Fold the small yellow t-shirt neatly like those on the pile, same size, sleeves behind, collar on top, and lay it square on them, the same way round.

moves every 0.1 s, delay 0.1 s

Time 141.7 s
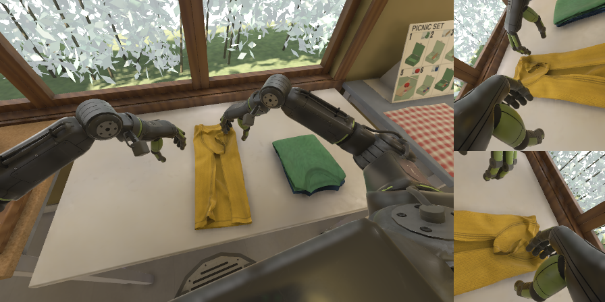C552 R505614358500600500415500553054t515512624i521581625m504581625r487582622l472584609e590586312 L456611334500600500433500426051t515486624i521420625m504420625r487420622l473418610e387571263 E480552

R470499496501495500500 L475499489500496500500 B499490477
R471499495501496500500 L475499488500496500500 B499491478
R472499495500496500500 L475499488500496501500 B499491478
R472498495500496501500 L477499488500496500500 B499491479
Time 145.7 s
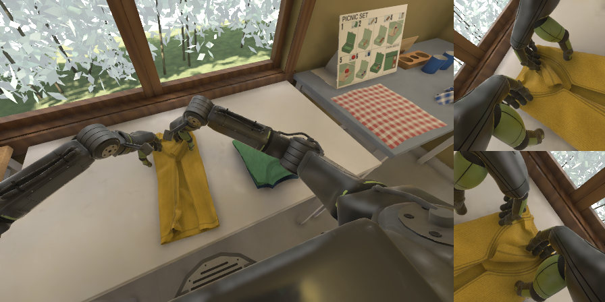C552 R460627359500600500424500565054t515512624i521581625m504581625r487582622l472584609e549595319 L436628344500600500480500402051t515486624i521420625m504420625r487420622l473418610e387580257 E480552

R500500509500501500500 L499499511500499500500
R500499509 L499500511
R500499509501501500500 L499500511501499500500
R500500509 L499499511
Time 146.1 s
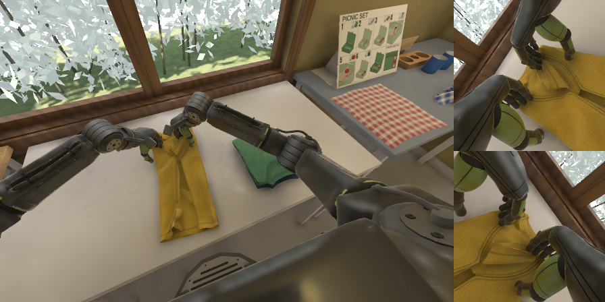C552 R460627363500600500424501565053t515512624i521581625m504581625r487582622l472584609e548594320 L435629348500600499481499402051t515486624i521420625m504420625r487420622l473418610e389580261 E480552

R500500508500501500500 L498499511500499500500
R501500508 L499500510500499500500
R500500509500501501500 L499500510
R500499509 L498499511500499500500
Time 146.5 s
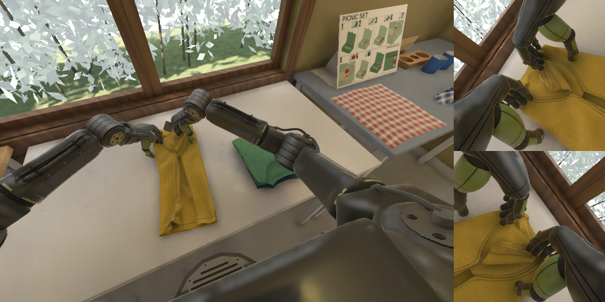C552 R459628368501600500425501566053t515512624i521581625m504581625r487582622l472584609e546593320 L434629354500600500483500402051t515486624i521420625m504420625r487420622l473418610e392580264 E480552

R500499507500501500500 L498499510e505496508
R500499506 L497499509
R499499505m500501500 L497499509
R499499505 L497499509
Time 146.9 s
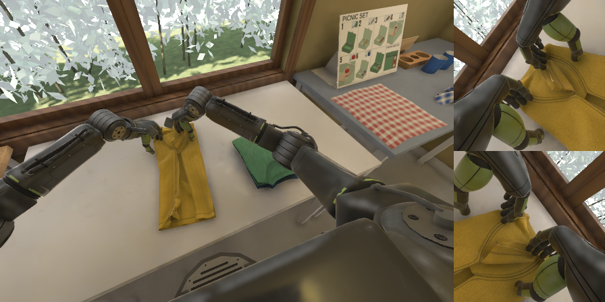C552 R459628371500600500426500567053t515512624i521581625m504581625r487582622l472584609e544592321 L433630358500600499483500401051t515486624i521420625m504420625r487420622l473418610e394578267 E480552

R500499505 L496499509
R500498505 L496498509
R499499506 L497498509
R499499506 L496499509
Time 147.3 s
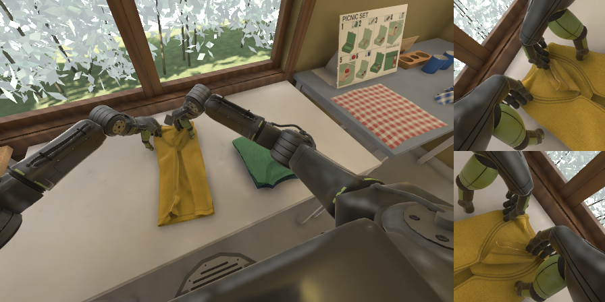C552 R458628374500600500426500567054t515512624i521581625m504581625r487582622l472584609e543590321 L432630362500600499483499401051t515486624i521420625m504420625r487420622l473418610e396578269 E480552

R500499505 L496499509
R500499504 L497499508
R500499503m500501501 L499499505
hold
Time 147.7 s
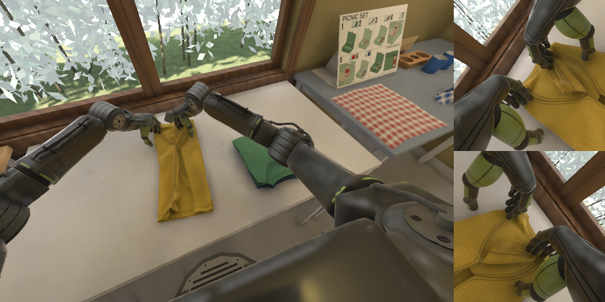C552 R458628377500600500426500567054t515512624i521581625m504581625r487582622l472584609e541589322 L430630367500600499483499401051t515486624i521420625m504420625r487420622l473418610e398577272 E480552

hold
hold
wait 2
R501500499 L501499499
R502500499m500500499
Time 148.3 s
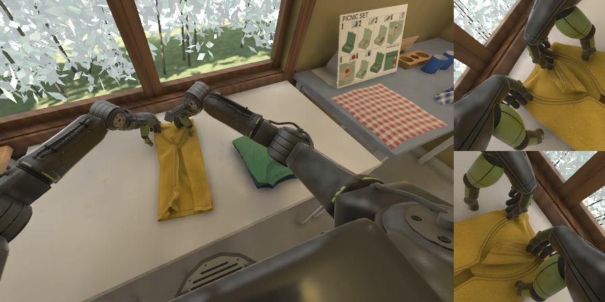C552 R458628377500600500426500567054t515512624i521581625m504582626r487582622l472584609e541589322 L430630367500600500483500401051t515486624i521420625m504420625r487420622l473418610e399577272 E480552

hold
hold
hold
R500493501500501500500 L501493502
R500487502500502500500 L501488504501501500500
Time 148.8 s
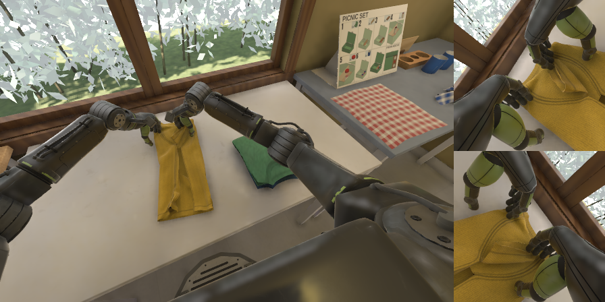C552 R458628377500600500426500567054t515512624i521581625m504582625r487582622l472584609e541589322 L430630367500600500483500401051t515486624i521420625m504420625r487420622l473418610e399577272 E480552

R500485503501502500500 L500486504
R500486503500502500500 L499488504500501501500
R499490507500502500500 L499492509
R498496512500502500500 L499496513
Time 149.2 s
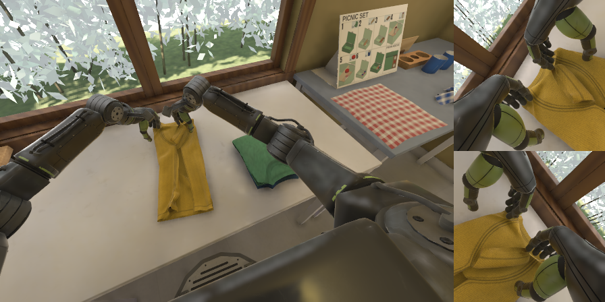C552 R458623379500600500428500570054t515512624i521581625m504582625r487582622l472584609e540587323 L429625369500600500482500402051t515486624i521420625m504420625r487420622l473418610e400575274 E480552

R497499514500503500500 L499497515
R498498514 L498497516
R498498514501502500500 L499498516
R498498514501503501500 L499498514
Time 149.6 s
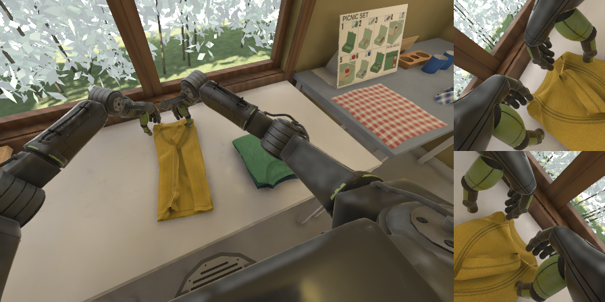C552 R457622384500600500431501572054t515512624i521581625m504582625r487582622l472584609e536584324 L429624376500600500482500402051t515486624i521420625m504420625r487420622l473418610e405573279 E480552

R498501509 L499500510
R500503505500500500500 L499503506
R500504503 L500505504
R500504503 L499505504
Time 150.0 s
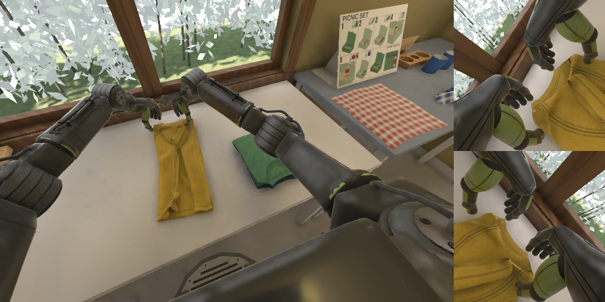C552 R456623389500600500432500574054t515512624i521581625m504582625r487582622l472584609e532581324 L428625381500600500482500402051t515486624i521420625m504420625r487420622l473418610e411572283 E480552

R500505503 L500505504
R500505503 L500504504
L500502502
L500500499
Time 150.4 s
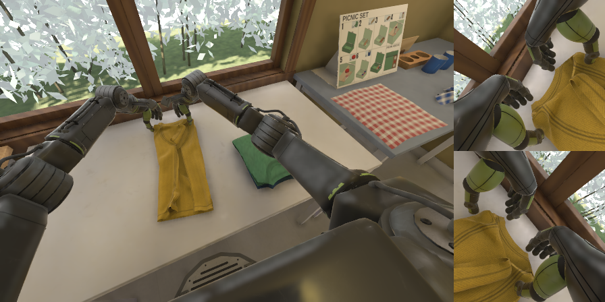C552 R456626391500600500432500574054t515512624i521581625m504582625r487582622l472584609e529580323 L428627384500600500482500402051t515486624i521420625m504420625r487420622l473418610e416572285 E480552

hold
R501499499
hold
hold
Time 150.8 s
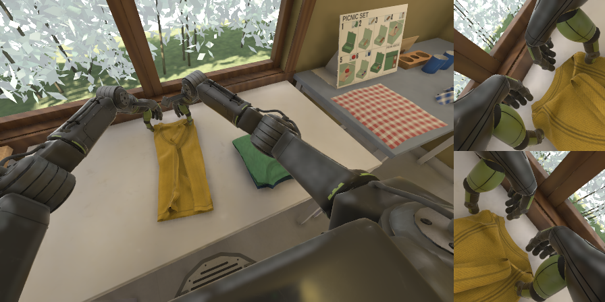C552 R455626392500600500432500574054t515512624i521581625m504582625r487582622l472584609e529580323 L428628384500600500482500402051t515486624i521420625m504420625r487420622l473418610e416572285 E480552

hold
hold
R500498498 L501498497
hold
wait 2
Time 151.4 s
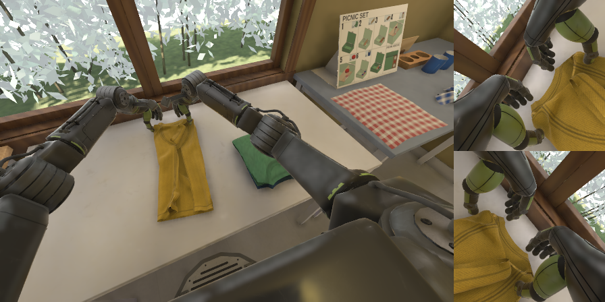C552 R455625392500600500432500574054t515512624i521581625m504582625r487582622l472584609e529580323 L428628384500600500482500402051t515486624i521420625m504420625r487420622l473418610e416572285 E480552

R503500499500498500500 L502500499500497500500
R505501499500495500500 L504501499500495500500
R506501499500494500500 L505501499500495500500
R506501499500495500500 L505501499500495500500
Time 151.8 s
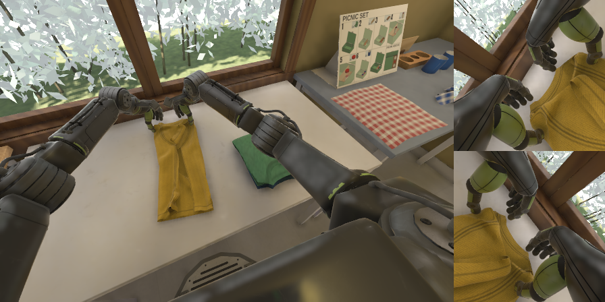C552 R456626392500600500429500570054t515512624i521581625m504582625r487582622l472584609e530581323 L429628384500600500487500401051t515486624i521420625m504420625r487420622l473418610e416573285 E480552

R504502499500497500500 L503502499
R502503499 L501503498500499500500
R500504498 L500503498
R500503498 L500502498
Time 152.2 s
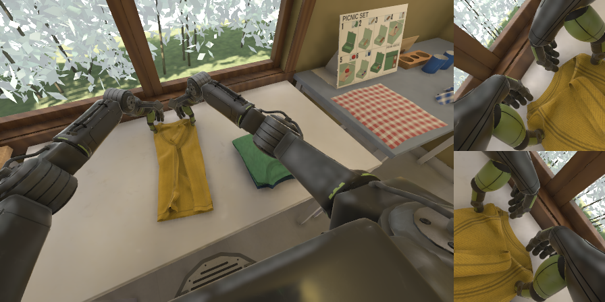C552 R458628392500600500426500567054t515512624i521581625m504582625r487582622l472584609e531581323 L429630384500600500490500400051t515486624i521420625m504420625r487420622l473418610e416573285 E480552

R500501499 L501501499
hold
hold
hold
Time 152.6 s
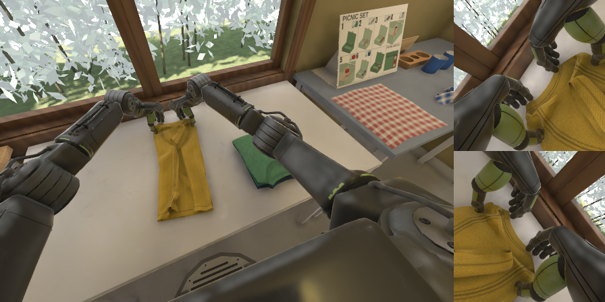C552 R457629392500600500426500568054t515512624i521581625m504582625r487582622l472584609e530582323 L429631384500600500490500400051t515486624i521420625m504420625r487420622l473418610e417574285 E480552

hold
R501500499 L500499498
R501502499 L500500498
R501504498 L500501498
R501504498 Lt499501500
R501504499 L501500499
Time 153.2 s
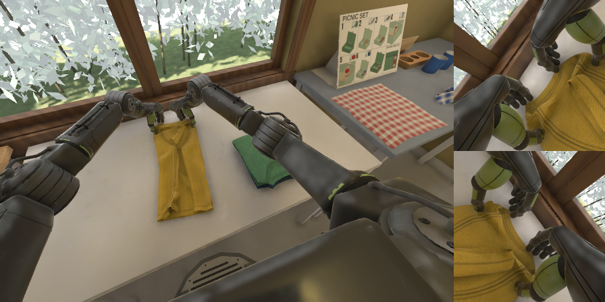C552 R457630392500600500426500567054t515512624i521581625m504582625r487582622l472584609e530582323 L429631384500600500490500400051t515486624i521420625m504420625r487420622l473418610e417574285 E480552

R500504498 L501501499
R501505498
Rt501501501 L500501499
Ri500501501 L500501499
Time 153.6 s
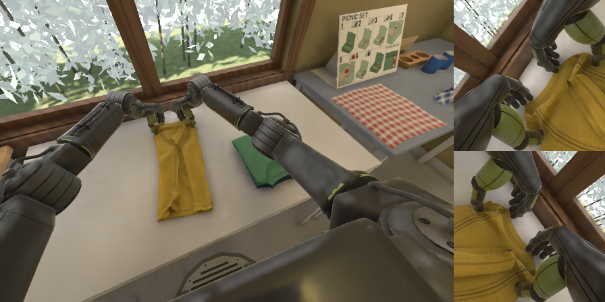C552 R457630392500600500426500567055t514511624i521581625m504582625r487582622l472584609e530582323 L429632384500600500490500400052t514487624i521420625m504420625r487420622l473418610e417574286 E480552

L500501499t501500501
R501506498 L500502499
Ri500501500
R501505499t502502500
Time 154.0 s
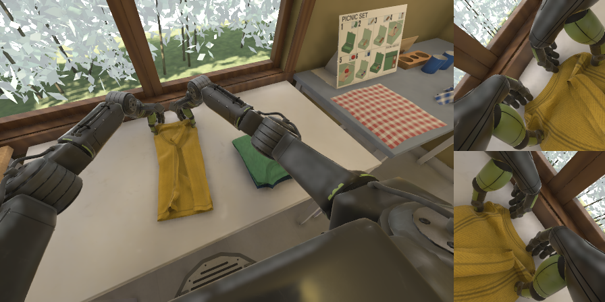C552 R457630392500600500426500567054t514512625i521581626m504582625r487582622l472584609e529582323 L429632384500600500490500400052t514487625i521420625m504420625r487420622l473418610e418574286 E480552

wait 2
R501505498
Ri500501499
Lt502499499
Rt501506500i500496500m500496501r500495500l500495500 Lt501495499i500505500m500504500r500505500l500503500
R501505498t500505500i500495500 L500502498500500500500
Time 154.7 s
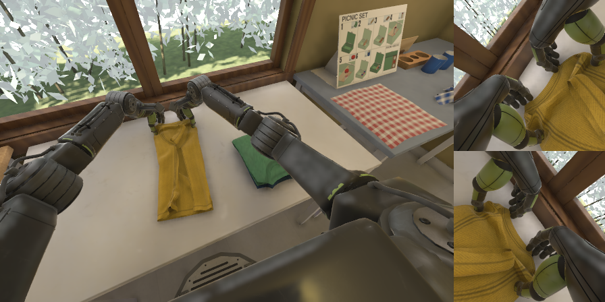C552 R457630392500600500426500567055t515512624i521582625m504582625r487582622l472583609e529582323 L429632384500600499490499400052t515487624i521420625m504420625r487420622l473418610e418574286 E480552

R501505498499500500500m500495500r500495500l500495500 L500502498498500500500i500505500m500504500r500505500l500503500
R502505498499500499500i500495500m500494500r500494500l500495500 L500502498497500500500t500495500i500505500m500504500r500506500l500503500
R502505497499500499500t501505500m500494500r500494500l500495500 L500502499498500500500i500505500m500504500r500506500l500503500
R502505497499500499500i500496500m500495500r500494500l500495500 L500501498t500496500i500505500m500504500r500506500l500503500
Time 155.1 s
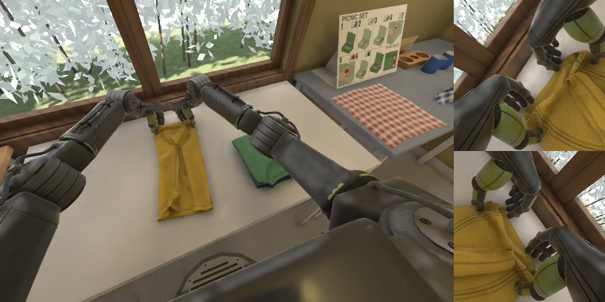C552 R457630392501600499426502567047t514513624i521577625m504575625r487575622l472576609e529581323 L429632384500600496490496401042t514484624i521427625m504426625r487427622l473422610e420573287 E480552

R503505497t501500500i500495500m500494500r500494500l500495500 L500501497t501501500i500505500m500504500r500506500l500503500
R503505497499500499500m500494500r500494500l500495500 L500501497499500501500i500505500m500504500r500506500l500504500
R503505497i500496500m500495500r500494500l500495500 L500502497i500505500m500504500r500506500
R503505497i500496500m500494500r500494500l500495500 L500502497i500505500m500504500r500506500l500504500
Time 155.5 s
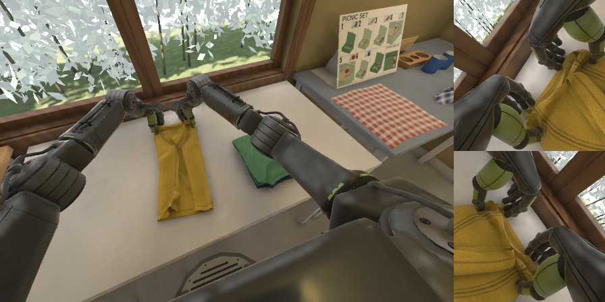C552 R458630392502600498426502567041t514515624i521573625m504568626r487567622l472570609e529581323 L429632383499600495490495401037t515483624i521432625m504431625r487435622l472426610e420573287 E480552

R504506496i500496500m500494500r500494500l500495500 L499502496i500505500m500504500r500506500l500504500
Ri500496500m500494500r500494499l501495500 L499502496i500505500m500504500r500506500l500505500
R504506497499500498500i500495500m500494500r500494499l501495500 L499502496i500506500m500504501r500506499l500505500
R504506497m500494500r500494500l500495500 L499502496499499500500i500506500m500504501r500506499l500506500
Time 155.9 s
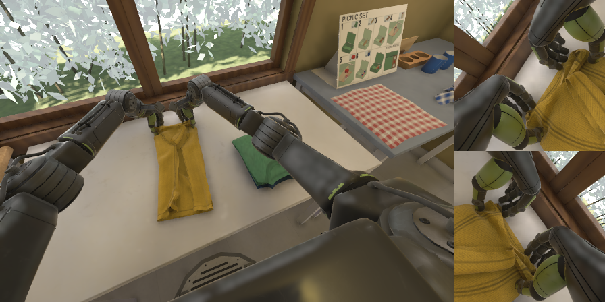C552 R458630391501600499426502567036t515515624i521571625m504561626r487560622l472564609e530582323 L429632383499600495490495401032t515484624i521437626m504435625r487442622l472432610e419574286 E480552

R504506497i500495500m500494500l500495500 Li500506500m500505500r500506500l500506500
R505506497i500495500m500494499r500495500l500495500 L499503497i500507499m500506499r500505500l500506500
R505506496i500495500m500494499r500494500l500495500 L499503496i499507499m500506499r500505500l500506500
R505506497498501498500i500494500m500494500r500494500l500495500 L498502496499500501500i499507499m500505500r500505500l500506500
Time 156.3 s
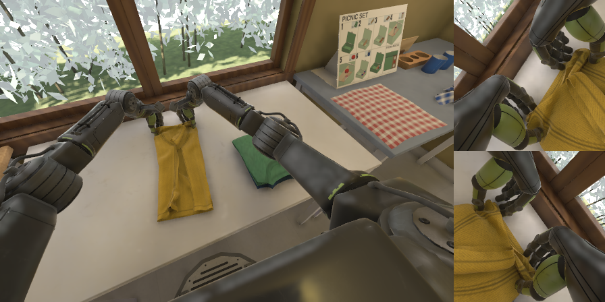C552 R458630391502600498426502567031t515515624i521568626m504554625r487553622l472558609e530582323 L430632382500600495491495401027t515484624i522443626m504441625r487449622l472439610e418574286 E480552

R505506497i500494500m500495500r500494500l500495500 L498502496i499506499m500505500l500506500
Rt500499500i500494500m500495500l500495500 L499502497499500500500i500506499m500505500l501506500
Ri499493500l500495500 Li500506499m500505500l501506499
Rt500511499i499496499m500498499r500502500l500499500 Lm500505500l501506499
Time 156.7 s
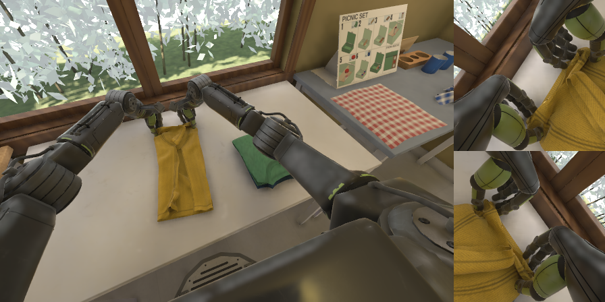C552 R459630390502600498426503567026t515514624i522563626m504548626r487547622l472551609e531582323 L430632382500600494491494401021t515484624i521448626m504447625r487453622l472446610e418574286 E480552

Rt501520497i499492497m500497498r500502500l501500500 L498502498m500505500
Rt502527495i499489496m501495497r500501500l501500500 Lt500489500m500501499l500502500
Rt502522495i499489497r500499500l500498500 Lt500481498i499507497m500502498
R503505499t501516496 Lt501474495i499511495m500504497
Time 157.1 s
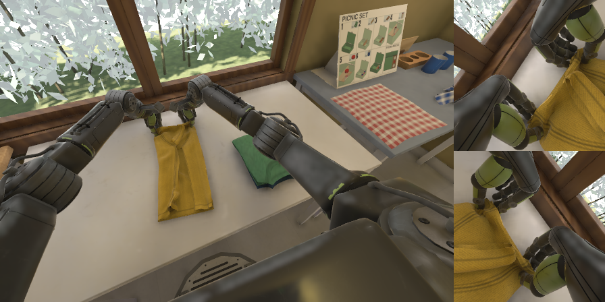C552 R459631390503600497426504567005t516530623i521555624m505546625r487548622l473550609e531582323 L429633382500600493491493401015t516481624i521451625m504451625r487453622l473451609e418574286 E480552

Rt501515496i500493498l500499500 L498503498t501476494i499512495m500506498
Rt501515496 Lt501481495m500507498
Ri500493497 Lt501482495m501507498
Rt501516495 Lt501481495i495507497
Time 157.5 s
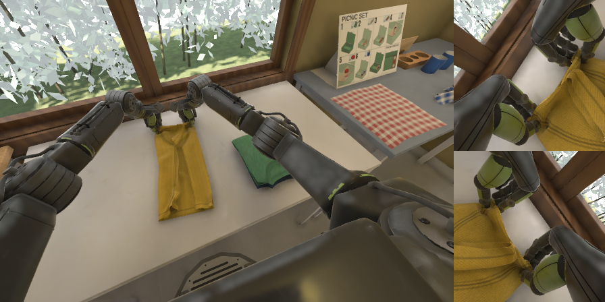C552 R459631390503600497426505567003t516532623i521553624m505547625r487547622l472549609e530582324 L429633382500600493491493401002t516471623i525455624m503453625r487453622l473451609e418574286 E480552

Ri499492497 Lt501480494
Ri499493498 Li495508496
hold
Li498511495
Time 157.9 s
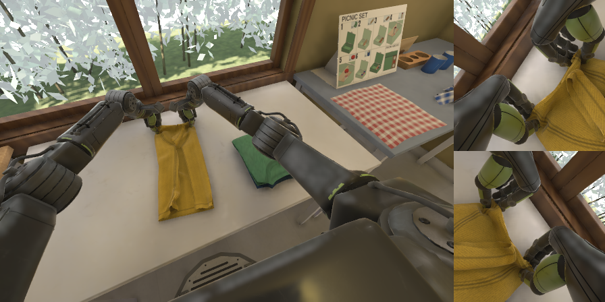C552 R459631390503600497426505567003t516532623i520552624m505547625r487547622l472549609e530582324 L429632382500600493491493401001t515470623i521453624m505454625r487453622l473451609e418574286 E480552

Ri500493497
hold
Li498511495
R503504499 L499501498
R503501498i499493497 L499499497
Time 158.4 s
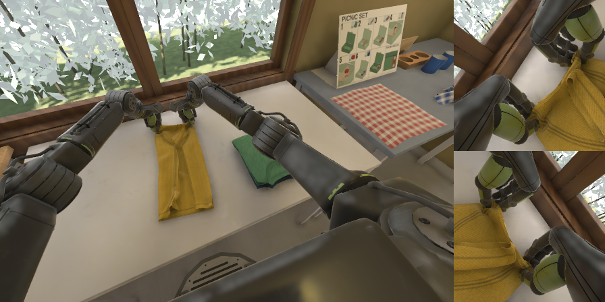C552 R459631390503600497426505567003t516532623i521552624m505547625r487547622l472549609e530582324 L429632382500600493491493401002t515470623i520453625m505454625r487453622l473451609e418574286 E480552

R503499497 L499497496
R503497496 L499494496
R503494496 L500492496
R502493496 L500492496
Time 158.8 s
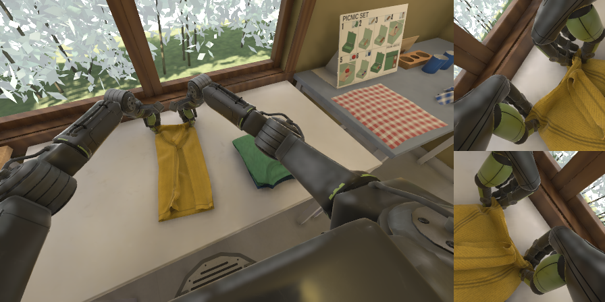C552 R460630389504600497426505567002t516533623i520552624m505547625r487547622l472549609e532583323 L430631380500600493491493401001t514469623i518453624m505453625r487453622l473451609e416574284 E480552

R503491494 L501491493
R504489491501500500500 L502488490
R504488488 L503487487501501501500
R504487487501500500500 L504487486
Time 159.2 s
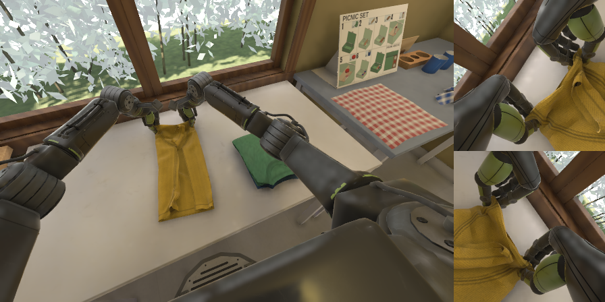C552 R461626386503600498426504567002t516533623i520552624m505547625r487547622l472549609e536584323 L430627377499600494491494401001t514469623i518452625m505453625r487453622l473451609e412574282 E480552

R504487488 L503487487501500500500
R504487488501501500500 L503487487501500500500
R504487488 L503487487
R504487488501500500500 L503487487501500500500
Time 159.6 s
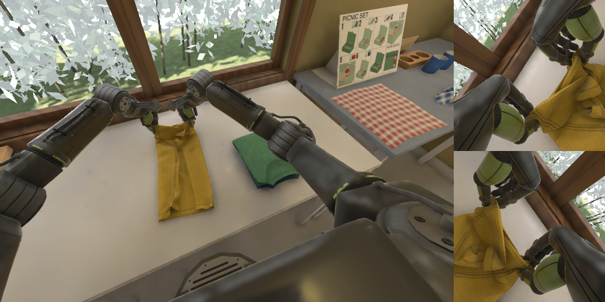C552 R462621381503600499427503568002t516533623i520552624m505547626r487547622l472549609e541586323 L432622372498600496490496401001t514469623i518452625m505453625r487453622l473451609e405573278 E480552

R505487488 L504487488
R504488487501500500500 L503488487501501501500
R504488488 L503487487
R504487488501500500500 L503487487
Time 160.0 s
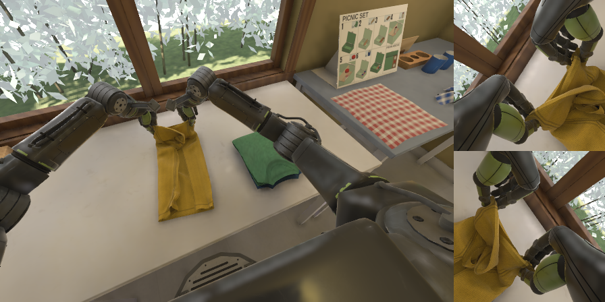C552 R464616376503600501427501568002t516533623i520552624m505547626r487547622l472549609e545587323 L433617367498600498489497401001t514469623i518452625m505453625r487453622l473451609e400573275 E480552

R503490491 L502490491500500500500
L501495496
R501499499
hold
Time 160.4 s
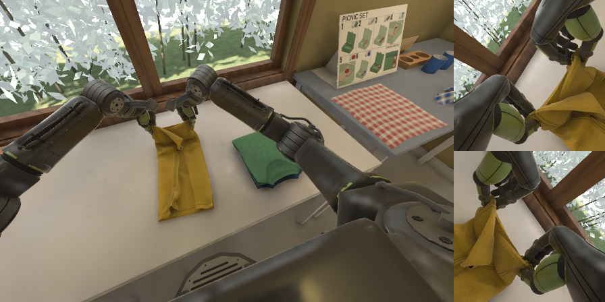C552 R464613373503600502427501568002t516533623i520552624m505547626r487547622l472549609e547587324 L434614364498600498490498401001t514469623i518452625m505453625r487453622l473451609e397572273 E480552

R501498499
hold
hold
hold
hold
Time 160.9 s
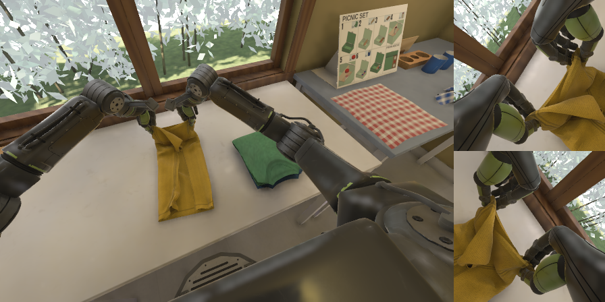C552 R465613373503600502427501568002t516533623i520552624m505547626r487547622l472549609e547587324 L434614364498600498489497401001t514469623i518452625m505453625r487453622l473451609e398572273 E480552

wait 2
Ri500492497
R501497497 L501497496
R502492493 L502492492501501500500e495495498
R503488489500499501500t501515495 L503488489501502500500
R503486488 L503487488500502500500
